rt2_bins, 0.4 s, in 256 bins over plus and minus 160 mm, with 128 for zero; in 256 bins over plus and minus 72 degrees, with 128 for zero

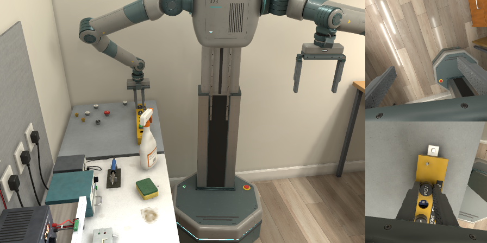R -137 -459 56, 0 -1 -100, -17 99 -1, 27. L 501 306 442, 0 0 -100, 0 -100 0, 128. Base. Camera 1694 -130 948, -88 -4 -48, -4 100 -1

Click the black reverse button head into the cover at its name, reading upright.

0 128 127 128 127 128 128 171 128 127 128 128 128 128 0 128 128 128
